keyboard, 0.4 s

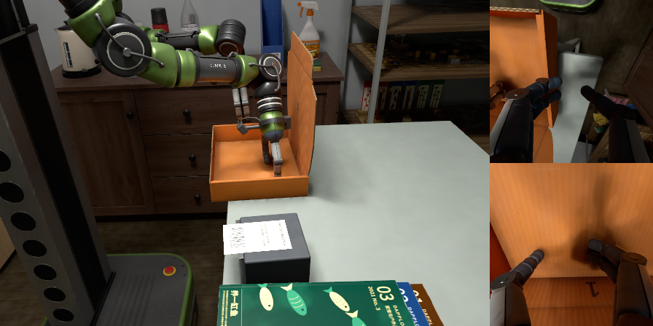R 55 506 842, 4 100 2, -13 -1 99, 67, tips 0 -51 146, 12 33 146, -12 33 146. L -23 454 1069, 11 98 -14, -2 14 99, 28, tips 0 23 145, 12 -22 146, -12 -22 146. Base. Camera 526, -2 51 86, 100 4 0

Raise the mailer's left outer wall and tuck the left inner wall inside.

R> r11 x17 thumb 0 14 -1 L> d1 s5
